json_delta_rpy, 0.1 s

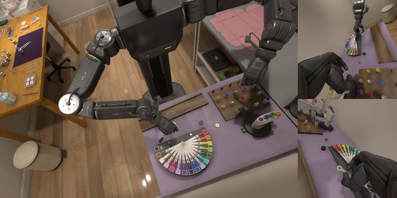R 447 -69 77, -8 16 -98, 87 50 1, 0, tips 14 29 91, 16 47 92, 5 37 58, -8 34 52, -18 33 47. L 417 282 210, 0 0 -100, -59 80 0, 7, tips 14 -25 91, 15 -53 92, 6 -36 63, -8 -34 55, -18 -33 50. Base. Camera 684 -107 809, -51 -2 -86, 30 93 -20

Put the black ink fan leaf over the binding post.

{"right": {"position": {"x": 13.4, "y": -0.4, "z": 0.0}, "rotation": {"roll": 0.1, "pitch": 0.0, "yaw": -6.4}}}
